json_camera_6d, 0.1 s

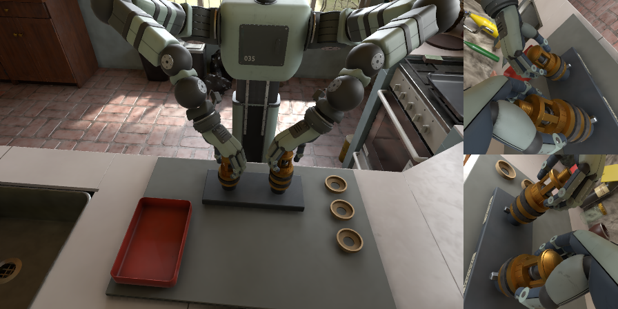R -7 26 705, -1 72 69, 80 42 -43, 44, tips 12 11 104, 18 68 105, 3 68 105, -10 68 102. L 128 14 679, -1 73 69, 97 -16 18, 46, tips 12 -10 104, 18 -69 105, 3 -69 105, -10 -68 102. Base. Camera 610, 1 -73 -69
{"right": {"position": [-0.007, 0.026, 0.705], "rotation": [0.600, -0.546, 0.584, 0.800, 0.423, -0.426], "gripper": 0.044, "thumb": [0.012, 0.011, 0.104], "index": [0.018, 0.068, 0.105], "middle": [0.003, 0.068, 0.105], "ring": [-0.010, 0.068, 0.102]}, "left": {"position": [0.128, 0.014, 0.679], "rotation": [-0.245, -0.666, 0.705, 0.970, -0.162, 0.184], "gripper": 0.046, "thumb": [0.012, -0.010, 0.104], "index": [0.018, -0.069, 0.105], "middle": [0.003, -0.069, 0.105], "ring": [-0.010, -0.068, 0.102]}, "base": [0.000, 0.000, 0.000]}

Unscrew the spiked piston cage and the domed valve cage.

{"right": {"position": [-0.007, 0.026, 0.705], "rotation": [0.905, -0.279, 0.321, 0.425, 0.626, -0.654], "gripper": 0.044, "thumb": [0.012, 0.010, 0.104], "index": [0.018, 0.068, 0.105], "middle": [0.003, 0.067, 0.105], "ring": [-0.010, 0.068, 0.102]}, "left": {"position": [0.126, 0.013, 0.680], "rotation": [0.247, -0.660, 0.710, 0.969, 0.182, -0.169], "gripper": 0.044, "thumb": [0.012, -0.010, 0.104], "index": [0.017, -0.066, 0.105], "middle": [0.004, -0.068, 0.105], "ring": [-0.010, -0.068, 0.102]}, "base": [0.000, 0.000, 0.000]}
